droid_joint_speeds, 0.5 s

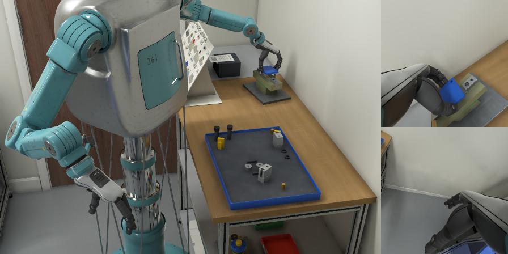R joints -22 29 46 124 53 -83 -15, 287 -482 1093, 0 0 -100, 100 0 0, 96, tips 15 -12 123, 21 106 124, 4 106 125. L joints -42 51 38 72 58 -36 15, 184 741 975, 0 -2 -100, -65 -76 1, 54, tips 15 -11 124, 24 -80 125, 6 -79 125. Torso joints 513. Base. Camera 910 -1150 1888, -44 73 -52, 86 51 -1

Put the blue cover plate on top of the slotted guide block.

[0.00, 0.00, 0.00, 0.00, 0.00, 0.00, 0.00, 0.00, 0.000, 0.000, 0.000, 0.000, 0.000, 0.000, 0.000, 0.000, 0.000, 0.07, -0.05, -0.06, 0.01, -0.26, 0.00, 0.20, 0.59, 0.000, 0.000, 0.000, 0.000, 0.000, 0.000, 0.000, 0.000, 0.000, 0.000, 0.000, 0.000, 0.000]
